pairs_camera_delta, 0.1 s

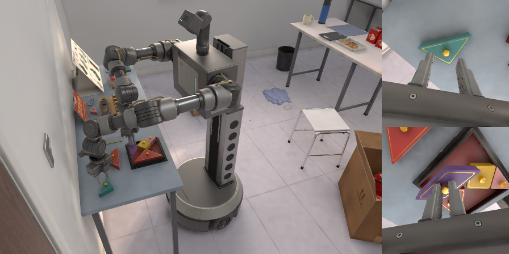R -302 75 1466, 0 77 64, 20 -62 76, 12. L -401 239 1316, -1 78 63, 55 -52 65, 37. Base. Camera 1096, 0 -78 -63

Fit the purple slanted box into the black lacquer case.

R: position x=+6 y=+17 z=+2 rotation rx=-0.4 ry=-0.1 rz=+0.1 grip=-11 | L: position x=+0 y=+0 z=+0 rotation rx=-0.1 ry=+0.0 rz=+0.0 | base forward=+0 left=+0 turn_left=+0.0
